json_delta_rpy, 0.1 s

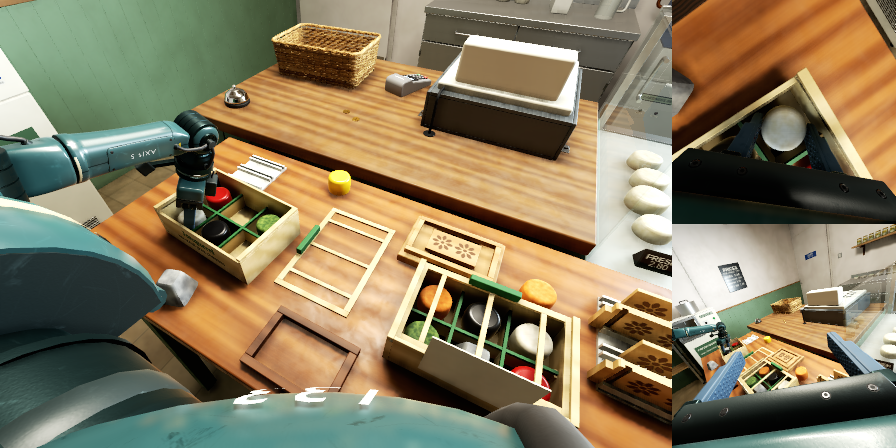R 379 -344 1208, 63 77 -7, 77 -63 -5, 110. L 380 568 900, -22 25 -94, 76 65 0, 56. Base. Head 30 46. Camera 99 40 1399, 60 35 -72, 50 -87 0

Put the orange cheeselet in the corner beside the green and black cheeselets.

{"left": {"position": {"x": 1.0, "y": -0.9, "z": 12.3}}}
